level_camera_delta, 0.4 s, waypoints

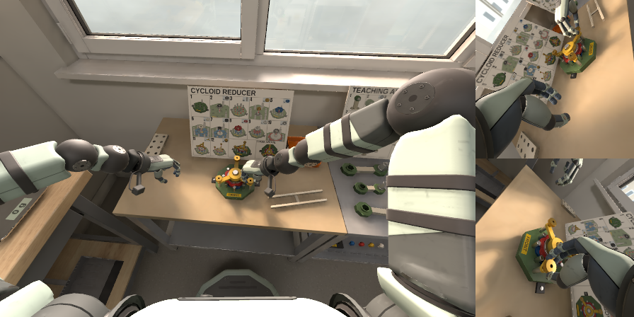R 47 566 340, -1 100 0, -83 -1 55, 14, tips 3 26 102, 22 50 105, 5 55 105, -8 34 49. L -232 524 331, 0 100 0, -71 0 -71, 29, tips 13 -19 104, 20 -60 105, 5 -60 106, -8 -34 55. Base. Head 0 52. Camera 645, 0 79 62, 100 0 0

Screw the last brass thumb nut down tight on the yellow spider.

R500500500500508500486t520528488i496487495m500484492r500501499 L500500500500500500499t500501500i500499500m500500500r500500500 B500500500
